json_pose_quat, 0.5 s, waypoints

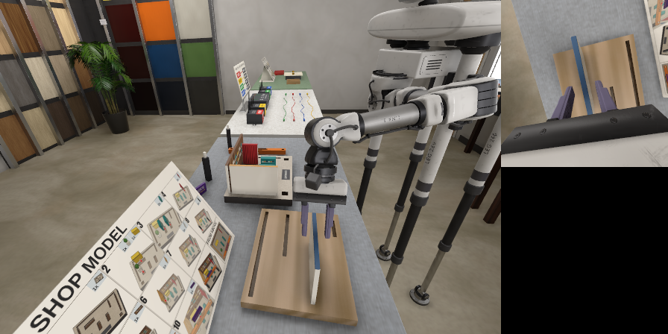R 704 421 148, 14 33 -93, 93 -37 0, 40. Base. Camera 909 786 549, -14 -86 -49, -98 19 -5
{"arm": {"position": [0.704, 0.421, 0.148], "rotation": [0.102, -0.815, -0.550, -0.152], "gripper": 0.040}, "base": [0.000, 0.000, 0.000]}

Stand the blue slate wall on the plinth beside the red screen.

{"arm": {"position": [0.710, 0.433, 0.110], "rotation": [0.101, -0.817, -0.548, -0.151], "gripper": 0.007}}
